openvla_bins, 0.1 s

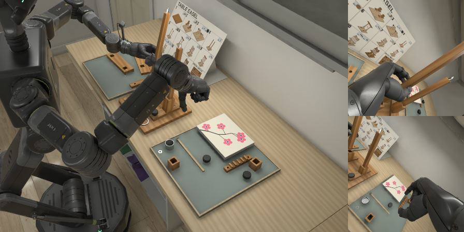R 54 -40 1033, 0 71 71, 69 -51 51, 26, tips 15 18 124, 15 75 126, 7 44 74, -10 40 66, -21 39 60. L -78 -261 1410, 60 57 -56, -78 24 -58, 14, tips 15 -33 123, 24 -62 125, 5 -62 124, -10 -43 56, -22 -42 51. Base. Camera 1887, 0 -71 -70

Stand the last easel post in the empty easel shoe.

128 128 128 128 128 128 69 128 128 128 128 128 128 128 128 128 128 128 128 128 128 128 128 129 129 129 128 129 0 128 128 128 128 128 128 128 128 128 128 128 128 128 128 128 128 128 128
